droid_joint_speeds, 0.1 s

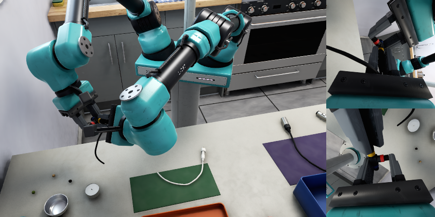R joints -11 47 71 3 59 -60, 746 -130 158, 5 39 -92, 94 -34 -9, 36. L joints -13 70 32 48 92 -49, 755 -78 172, -36 -86 -37, -70 -2 72, 14. Camera 1184 213 638, -73 -22 -65, -27 96 -2

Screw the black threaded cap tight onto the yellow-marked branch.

[0.00, 0.00, 0.00, 0.00, 0.00, 0.00, 1.00, 0.00, 0.01, 0.00, 0.01, 0.00, -1.94, 1.00]
